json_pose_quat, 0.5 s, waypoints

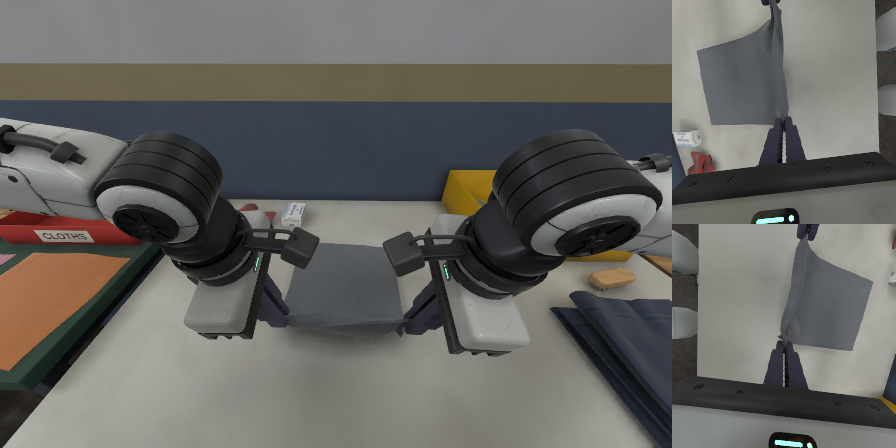R 368 -113 127, 28 11 -95, 96 -3 28, 4. L 385 86 120, 26 -13 -96, -96 3 -27, 6. Base. Head 0 35. Camera 158 0 450, 81 0 -58, 0 -100 0
{"right": {"position": [0.368, -0.113, 0.127], "rotation": [0.059, 0.705, 0.693, 0.139], "gripper": 0.004}, "left": {"position": [0.385, 0.086, 0.120], "rotation": [0.052, -0.682, 0.716, -0.139], "gripper": 0.006}, "base": [0.000, 0.000, 0.000], "head": [-0.001, 0.619]}

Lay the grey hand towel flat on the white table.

{"right": {"position": [0.314, -0.109, 0.068], "rotation": [0.000, 0.715, 0.694, 0.082], "gripper": 0.006}, "left": {"position": [0.334, 0.089, 0.064], "rotation": [-0.004, -0.691, 0.718, -0.081], "gripper": 0.007}}
